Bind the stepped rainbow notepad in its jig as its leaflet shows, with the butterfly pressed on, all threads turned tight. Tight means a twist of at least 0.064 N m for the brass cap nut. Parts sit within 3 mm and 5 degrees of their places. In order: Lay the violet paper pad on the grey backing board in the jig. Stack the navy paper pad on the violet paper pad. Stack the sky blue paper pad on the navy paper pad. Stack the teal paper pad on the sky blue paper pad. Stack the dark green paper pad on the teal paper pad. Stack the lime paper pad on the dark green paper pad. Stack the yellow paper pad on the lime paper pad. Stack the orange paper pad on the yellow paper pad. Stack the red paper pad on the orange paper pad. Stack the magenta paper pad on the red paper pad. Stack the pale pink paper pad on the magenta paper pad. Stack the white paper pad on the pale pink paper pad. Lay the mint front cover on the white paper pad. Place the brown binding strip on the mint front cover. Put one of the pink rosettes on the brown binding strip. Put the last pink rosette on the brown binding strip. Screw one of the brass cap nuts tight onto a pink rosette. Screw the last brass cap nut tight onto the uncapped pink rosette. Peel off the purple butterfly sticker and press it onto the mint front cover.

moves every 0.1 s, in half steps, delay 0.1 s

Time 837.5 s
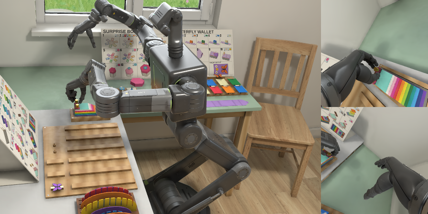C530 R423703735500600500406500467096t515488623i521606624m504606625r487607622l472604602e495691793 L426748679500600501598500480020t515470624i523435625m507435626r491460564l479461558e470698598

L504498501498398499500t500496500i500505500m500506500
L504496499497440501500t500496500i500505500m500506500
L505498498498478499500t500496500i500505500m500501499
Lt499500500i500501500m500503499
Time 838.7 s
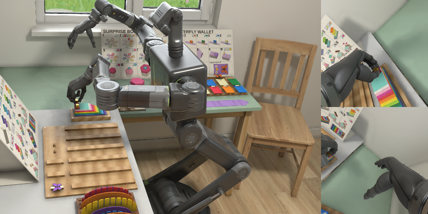C530 R423703736500600500406500467096t515488623i521606624m504606625r487607622l472604602e495690793 L426748679501600500600499500008t516464624i524441625m506442625r491460561l479460555e470699599

L503500497502608501500t500492497i499507498m500505498l500499498
L503498497502600501500t500491497r499499497l500499498e508476452
L503498499502592501500l500499498e505462474
L501498498502584501500t499492498
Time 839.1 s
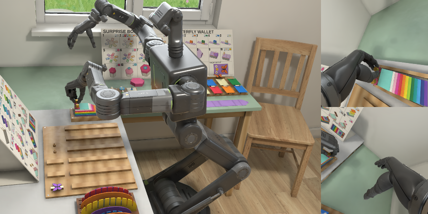C530 R423703736500600500406500467096t515488623i521606624m504606625r487607622l472604602e495690793 L426748678500600499567499426007t516464623i524441625m506442625r490460558l479459552e472694587

L501498498503580499500r500499499l500499499
L503498499503578499500
L503498499500582500500
L503498499499586502500t500491497r500498499l500500499
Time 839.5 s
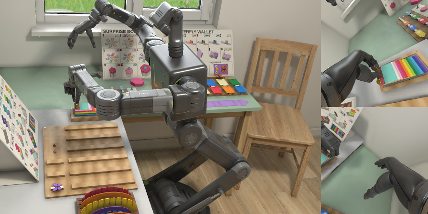C530 R423703736500600500406500467096t515488623i521606624m504606625r487607622l472604602e495690793 L426748678501600500523500403007t515464624i524442625m506442625r490459557l478458552e472701591

L503498499500592500500
L503500499500592500500e488488602
L502498501502580501500t500495498i499504499m500503499
L503496499t500499500i500499500m500501500r500501500
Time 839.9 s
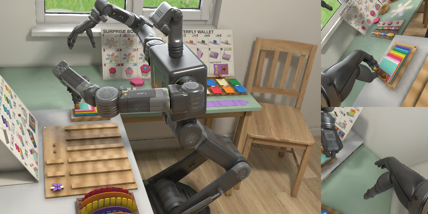C530 R423703736500600500406500467096t515488623i521606624m504606625r487607622l472604602e495690793 L426749679501600500460500408007t515465624i524442625m506443625r490457556l478458551e470701609

L503496497499496502500t501500500i500499500m500499500l500500501e499492497
L501498496497450501500t500501500i500498500m500498500e501496437
L503498497499420502500t500501500i500497500m500497500
L503496497502410501500t500502500i500497500m500497500e507474407
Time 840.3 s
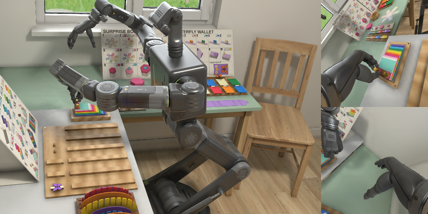C530 R423703735500600500406500467096t515488623i521606624m504606625r487607622l472604602e495690793 L426749679500600499479499402012t515467624i524440625m506440626r490458556l478458551e470700600

L503494497502412501500t500503500i500496500m500496500
L503496499502416501500t500502500i500498500
L504498499502420501500
L504498499502426501500t500501500m500499500r500502502l500500501e505468487
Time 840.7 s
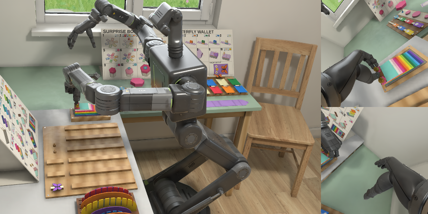C530 R423703736500600500406500467096t515488623i521606624m504606625r487607622l472604602e495691793 L426748678500600500532500405018t515469624i524437625m506436626r490458556l478458551e472689588

L504498499500426500500i500499500r500501506l501503503e501504496
L504498501500420500500l501501503e497534509
L502496501500416500500t500501500r500500504l501501505e494554523
L502496501500406500500r500500502l501500504e491552544
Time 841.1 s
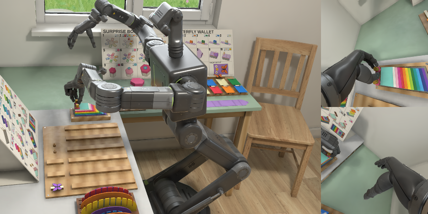C530 R423703736500600500406500467096t515488623i521606624m504606625r487607622l472604602e495690793 L426749678501600500577499437019t515470624i524436625m506436626r490459561l478460554e472695589

L502496501500396500500r500500502l500501504
L501496503499390502500t500496500i500504500m500506499r500500504l500501503
L502496501497386501500
L504498501498412499500t500496500i500504500m500505500
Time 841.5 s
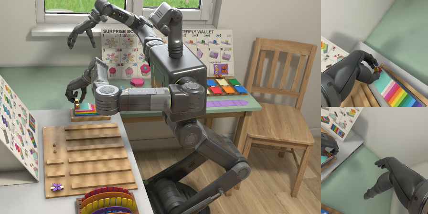C530 R423703736500600500406500467096t515488623i521606624m504606625r487607622l472604602e495691793 L426748679500600501599500516013t515468624i524438625m506440625r490460566l479461560e470699604

L504498499498456499500t500496500i500505500m500504500
L503500497498514499500m500499500e500492494
L503500497498568499500t501500500i499500500m500501499
L504500495500600500500t501496499i499501499m500503499r500500499l500500499
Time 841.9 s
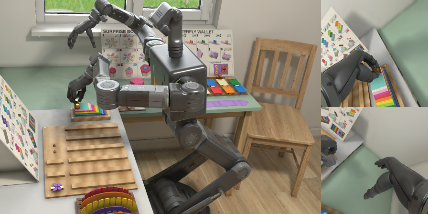C530 R423703736500600500406500467096t515488623i521606624m504606625r487607622l472604602e495690793 L426748679500600500599500513010t515466625i524441626m506441625r490460566l479461560e470698604

L504500495500612500500t500492497i499503498m500505498r500500497l501500497e509500412
L503498499500610500500t500490496i499506497m500505498
L502498501502602501500t500491497i499508498r500500497l501499497e510482448
L503498499503594499500r500500497l501499497e506462470
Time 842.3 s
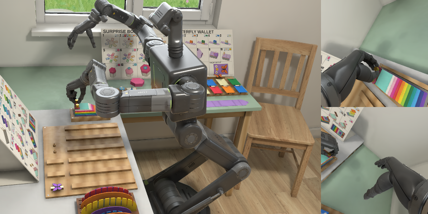C530 R423703735500600500406500467096t515488623i521606624m504606625r487607622l472604602e495690793 L426749678500600499585499448008t515464623i524440625m506443624r490460563l479461557e472697589

L503496499503588499500
L502496501502582501500r500500497l500500498
L503498499503578499500m500504499r500500497l500500498
L504498499503582499500
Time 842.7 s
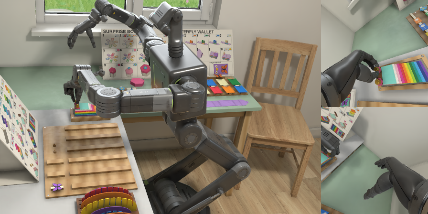C530 R423703736500600500406500467096t515488623i521606624m504606625r487607622l472604602e495690793 L426749678500600500533500406008t515464624i524440626m506443625r491460560l479460554e472699588

L504498499502586501500r499499497l500499498
L503498499500590500500
L503498499498592499500e488490600
L504498499500586500500t501493498i499505498m500503499e492472607
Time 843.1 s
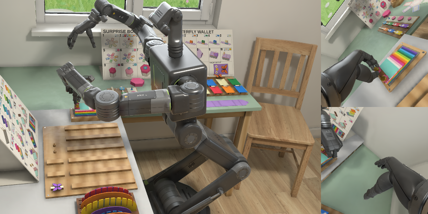C530 R423703736500600500406500467096t515488623i521606624m504606625r487607622l472604602e495690793 L425749678501600500479500402007t514464624i524441625m506443625r490459557l479459552e470703603

L504496499502550501500t501498500i500501500m500501500r500500501
L503496497499506502500t501500500i500499500m500499500
L504498495497458501500t500500499i500498500m500498500
L504498495497424501500t500501499i500497500m500497500e504496408
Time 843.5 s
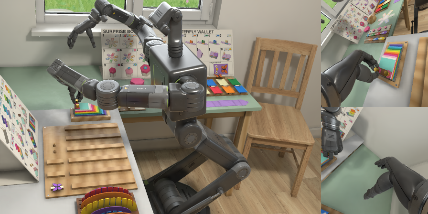C530 R423703736500600500406500467096t515488623i521606624m504606625r487607622l472604602e495690793 L425748679500600500455500411010t514466624i524440625m506442625r490459558l479459552e470701606

L504496495500410500500t500502500i500497500m500497500e506474405
L503496497502412501500t500503500i500496500m500496500
L503498499502414501500t500502500e508442448
L504496501502418501500e506444470
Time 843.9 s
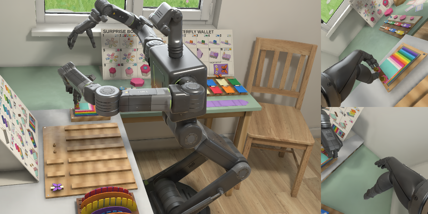C530 R423703735500600500406500467096t515488623i521606624m504606625r487607622l472604602e495691793 L426749678501600500522500403017t514469624i524436625m506437625r490459558l479459552e472693590

L504496499500424500500t501501500m500499500r500500502l500501503e505464485
L504498499500426500500t501501501m500499500r500501504e502496494
L503498499500422500500t501502501e498524506
L502498501502416501500r500502503l500500502e496550518
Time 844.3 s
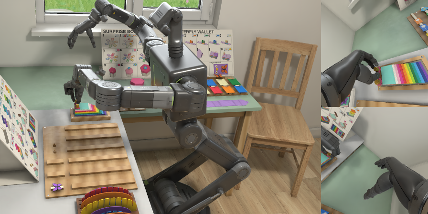C530 R423703736500600500406500467096t515488623i521606624m504606625r487607622l472604602e495690793 L426749678501600500570499429019t514470624i524435625m506436625r490460561l478460555e472691588

L502496501499410502500r500500502e493554538
L502496501499398502500r500500502l500500502
L504498501500390500500t500495500i499504500m500504500r500499504l501501504
L502498501498388499500i499505500m500505500r500499503
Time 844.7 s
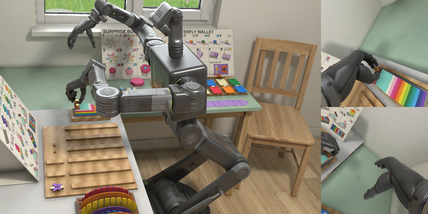C530 R423703736500600500406500467096t515488623i521606624m504606625r487607622l472604602e495690793 L426748679500600501600500492019t515470624i524436625m506437625r490460564l478461557e470698598

L504498501498402499500t500495500i500505500m500505500e495500598
L504496501497444501500t500495500i500505500m500505500
Lt501498499i500501499m500501499
L503498497t501494498i499502499m500503498r500500499l500499499
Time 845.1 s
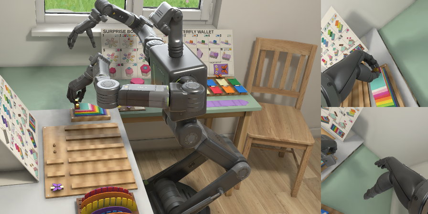C530 R423703736500600500406500467096t515488623i521606624m504606625r487607622l472604602e495690793 L426748679500600501593500536010t514466625i524441626m506440626r490460566l479461560e470698610

Lt502490496i499503498m500505497r500500497l500500497
Lt501493498i499503499m500503499l501500497
Li499504499m500504499r500500497l501500497
Lr500500497l501499497
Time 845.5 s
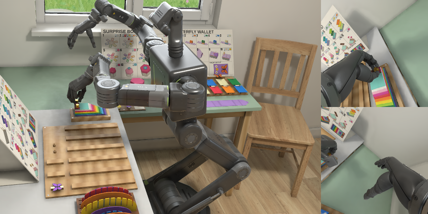C530 R423703736500600500406500467096t515488623i521606624m504606625r487607622l472604602e495690793 L426748679500600500593500536009t515465624i523440625m506441625r490460563l479461557e470698610

L501498498500504500500r500500497
L503498499500522500500
L503498499500562500500t500493498r500500497l500500498
L501498496501596498500
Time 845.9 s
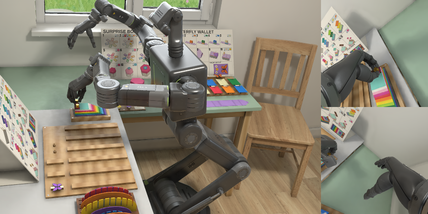C530 R423703736500600500406500467096t515488623i521606624m504606625r487607622l472604602e495690793 L426748679500600500597500525009t515465624i523440625m506441625r490460561l479460554e470698605

L501500496503610499500t500492498r500499497l500500498e508500412
L503500497502610501500t500491497i500505498l500499499
L503498497502602501500t500490497i499506498m500504498l500499499e512494443
L503498499502596501500r499499499l500499499e508474465
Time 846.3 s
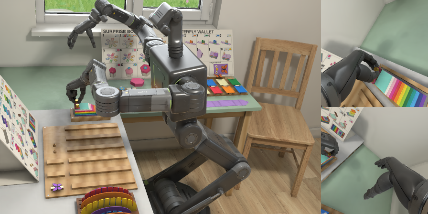C530 R423703735500600500406500467096t515488623i521606624m504606625r487607622l472604602e495690793 L426749678500600499582499443008t516464624i524440625m506442625r490459557l479459552e472698589

L503498499502588501500l500499499e503472484
L503498499502582501500
L503498499503578499500r500499499
L503498499501582498500
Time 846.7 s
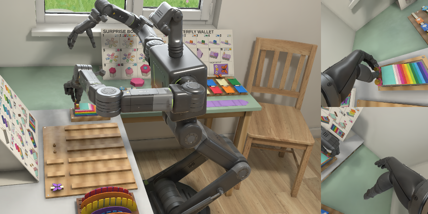C530 R423703736500600500406500467096t515488623i521606624m504606625r487607622l472604602e495690793 L426748678500600500536500407008t515464624i523440625m507442625r490458557l478458551e472698588

L503498499500586500500
L503498499502588501500
L503498499502588501500e488502589
L503498499499588502500t500492497i500505498e490476607
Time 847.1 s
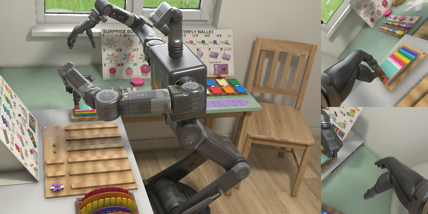C530 R423703736500600500406500467096t515488623i521606624m504606625r487607622l472604602e495690793 L426749678501600501474501403008t515464624i523440625m507442625r490458556l478458551e470703601

L503498499499560502500t500497499i500502499m500502499
L503496499499520502500t501500500i500499500m500499500
L503496497500470500500t500501500i499498500m500498500
L504496495500432500500t500501500i500497500m500497500e502498414
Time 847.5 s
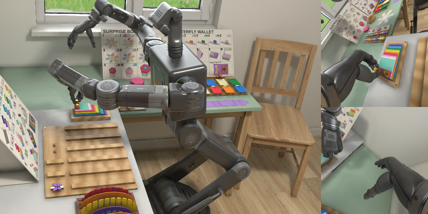C530 R423703736500600500406500467096t515488623i521606624m504606625r487607622l472604602e495690793 L426748679500600500458500409011t515466624i523440625m507441625r490458556l478458551e470701608

L504498495500412500500t500501500i500497500m500497500e506478403
L503498497500410500500t500502500i500497500m500497500
L502496501502414501500e510448442
L504496501501420503500
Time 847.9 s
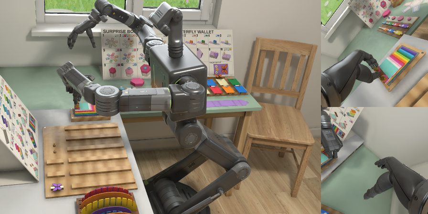C530 R423703735500600500406500467096t515488623i521606624m504606625r487607622l472604602e495690793 L426749678501600500519500402017t515468624i523436625m507437625r490458556l478458551e471694591

L504496499500424500500t500502500m500499500r500502503l501502502e505456480
L504498499500426500500r500502506l501502506e504492489
L503498499502424501500r500500505e498520499
L502496501502418501500r500500503l500501503e495540513
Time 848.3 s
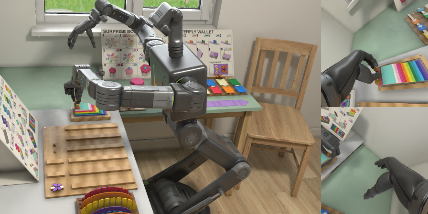C530 R423703736500600500406500467096t515488623i521606624m504606625r487607622l472604602e495690793 L426748678500600499562499421019t514470624i523436625m507436625r490460560l479460555e472690587

L502498501500412500500t501501500r500500502l500500502e493558532
L501496503500400500500r500500502l500500502
L504498501500390500500t500498500i500501500m500502500r500500504l500500503
L502498501497388501500t500495500i500503500m500504500
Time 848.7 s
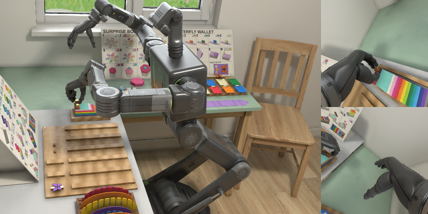C530 R423703736500600500406500467096t515488623i521606624m504606625r487607622l472604602e495690793 L426748679501600501599500487019t515470624i523436625m507436625r490459564l479461558e470697597

L502498501498396499500m500504500
L504498499498434499500t500496500i500503500m500505500
L503498497498484499500t500501500i500503500m500505500
L503500497498544499500i500503501m499500500e499490466
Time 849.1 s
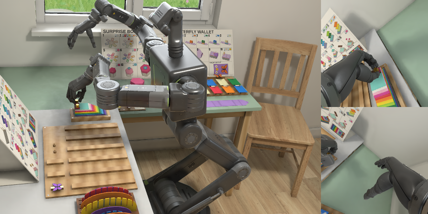C530 R423703736500600500406500467096t515488623i521606624m504606625r487607622l472604602e495690793 L426748679500600501594500533012t515466624i523439625m507440626r490459566l479461560e470699609

L503500497498588499500i500504501m500499500
L503500497500610500500t500498500i500499500m500502500
L503498497500612500500t501494499i500502499m500505499r500500499l500500499e513504420
L503498497502604501500t501490497i499504497m500507497r500500497l501500497e511494438
